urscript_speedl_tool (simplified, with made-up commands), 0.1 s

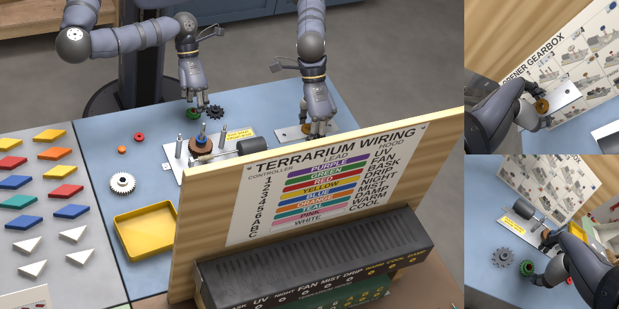R 91 1488 1382, 1 100 -2, 36 -3 -93, 55, tips 15 11 125, 24 82 125, 6 82 125, -10 41 65, -22 39 60. L 374 1349 1182, 1 100 -2, -37 2 93, 39, tips 15 -19 124, 24 -72 126, 6 -73 126, -10 -43 56, -22 -42 51. Camera 1571, 10 78 62, 99 -13 0

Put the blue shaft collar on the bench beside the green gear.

right: speedl(in_tool([-0.025, 0.116, -0.168, 0.00, 0.00, 0.00]), a=5)
right: rq_move(108)
right: set_thumb([0.000, 0.000, 0.000])
right: set_index([0.000, 0.000, 0.000])
right: set_middle([0.000, 0.000, 0.000])
right: set_ring([0.000, 0.000, 0.000])
right: set_little([0.000, 0.000, 0.000])
left: speedl(in_tool([0.000, 0.000, 0.000, 0.00, 0.00, 0.00]), a=5)
left: rq_move(191)
left: set_thumb([0.000, 0.000, 0.000])
left: set_index([0.000, 0.000, 0.000])
left: set_middle([0.000, 0.000, 0.000])
left: set_ring([0.000, 0.000, 0.000])
left: set_little([0.000, 0.000, 0.000])
